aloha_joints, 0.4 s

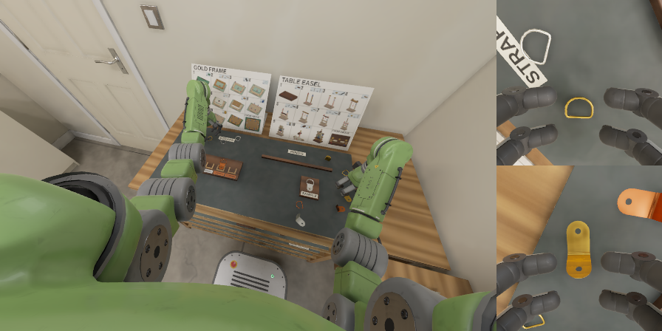R joints 15 -8 67 53 119 149 -17, 503 -313 867, 0 -1 -100, -51 86 0, 33, tips 18 -24 131, 18 25 130, -18 24 131, -18 -25 130. L joints 16 47 10 46 132 131 81, 648 365 866, 0 0 -100, -82 57 0, 36, tips 18 26 130, 18 -26 131, -18 -26 131, -18 26 131. Torso joints 667. Base. Camera 103 18 1502, 54 14 -83, 25 -97 0
[0.287, 0.828, 0.182, 0.804, 2.308, 2.289, 1.413, 0.28, 0.018, 0.026, 0.130, 0.018, -0.026, 0.131, -0.018, -0.026, 0.131, -0.018, 0.026, 0.131, 0.266, -0.133, 1.174, 0.934, 2.073, 2.598, -0.290, 0.26, 0.018, -0.024, 0.131, 0.018, 0.025, 0.130, -0.018, 0.024, 0.131, -0.018, -0.025, 0.130, 0.667, 0.000, 0.000, 0.000]

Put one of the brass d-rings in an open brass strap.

[0.287, 0.841, 0.106, 0.788, 2.392, 2.155, 1.497, 0.28, 0.018, 0.025, 0.131, 0.018, -0.024, 0.131, -0.018, -0.024, 0.131, -0.018, 0.024, 0.131, 0.268, -0.117, 1.031, 1.008, 2.170, 2.479, -0.204, 0.19, 0.018, -0.020, 0.130, 0.018, 0.020, 0.130, -0.018, 0.019, 0.130, -0.018, -0.020, 0.130, 0.668, 0.000, 0.000, 0.000]
